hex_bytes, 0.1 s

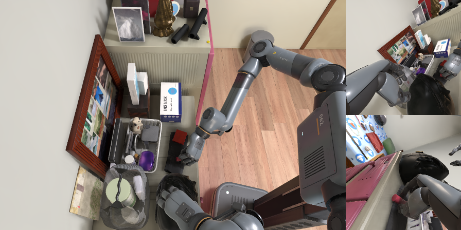R 57 933 340, -59 80 -6, -13 -16 -98, 4, tips 16 32 123, 25 59 124, 6 44 68, -13 41 61. L 28 697 124, -7 98 20, 78 18 -60, 29, tips 17 -24 123, 26 -70 124, 6 -70 124, -15 -70 121. Camera 2058, 1 86 51, 100 -2 0

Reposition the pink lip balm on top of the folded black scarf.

800800800800800800FF28008008007FC7EF803800800800800800800800800800800800800B14800800800800800800800800800800800800
